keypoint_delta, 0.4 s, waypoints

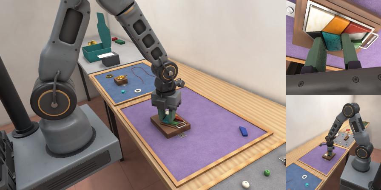R 45 428 607, 0 100 0, 87 0 -50, 29. Base. Camera 477, -5 47 88, 99 11 0

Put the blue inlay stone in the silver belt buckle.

R503491499499499499500499500 B500500500
